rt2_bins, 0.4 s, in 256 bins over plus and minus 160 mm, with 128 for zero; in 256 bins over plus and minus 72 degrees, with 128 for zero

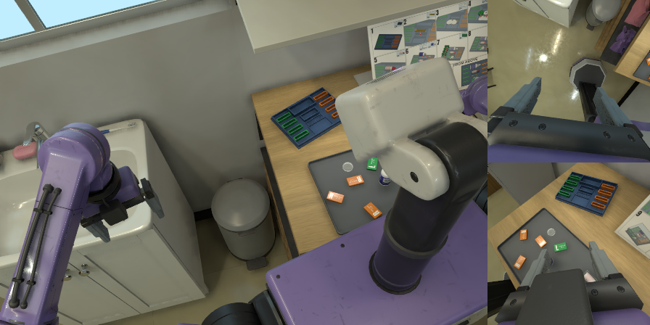R 428 -361 961, 49 51 -70, 72 -70 0, 71. L 340 340 1205, 0 0 -100, 0 -100 0, 94. Base. Camera -71 197 1827, 56 -12 -82, -39 -91 -14

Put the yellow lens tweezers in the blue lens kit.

0 60 131 89 128 128 128 70 128 128 128 128 128 128 0 128 128 128
